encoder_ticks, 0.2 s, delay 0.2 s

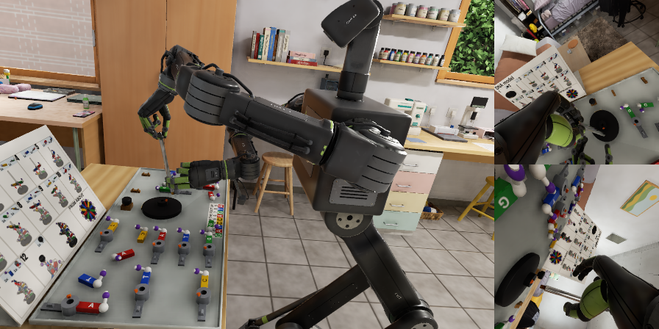R joints 57 42 -100 135 -31 -88 16, 444 -122 135, 85 -46 -25, 49 87 7, 52, tips 15 13 125, 24 80 125, 6 80 125, -10 41 66, -22 39 59. L joints 103 -9 -87 63 79 -92 84, 500 -141 261, -23 -9 -97, -95 -18 25, 0, tips 16 -36 124, 21 -55 126, 6 -43 123, -10 -43 55, -22 -42 51. Torso joints 388. Base. Camera 314 740 547, -8 -92 -37, -99 4 11
2694,2521,912,3582,1693,1052,2225,52,15,13,125,24,80,125,6,80,125,-10,41,66,-22,39,59,3224,1940,1061,2768,2944,1000,3004,0,16,-36,124,21,-55,126,6,-43,123,-10,-43,55,-22,-42,51,388,0,0,2048

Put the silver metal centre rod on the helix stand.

2705,2519,900,3580,1695,1048,2233,52,15,14,125,24,80,126,6,80,125,-10,41,65,-21,39,59,3245,1952,1016,2897,2865,1020,3126,0,18,-54,118,20,-37,118,6,-46,125,-10,-42,56,-22,-42,51,389,0,0,2048
